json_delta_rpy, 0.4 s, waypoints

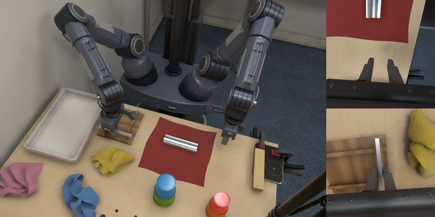R 454 -104 43, 0 0 -100, 100 0 0, 13. L 370 320 92, 0 0 -100, -100 1 0, 30. Base. Camera 1049 234 988, -63 -16 -76, -31 95 6

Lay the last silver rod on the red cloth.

{"right": {"position": {"x": -12.7, "y": 49.0, "z": 23.4}, "grip": 0.07}, "left": {"position": {"x": 0.0, "y": 0.2, "z": -0.1}, "rotation": {"roll": 0.0, "pitch": -0.1, "yaw": 0.0}}}
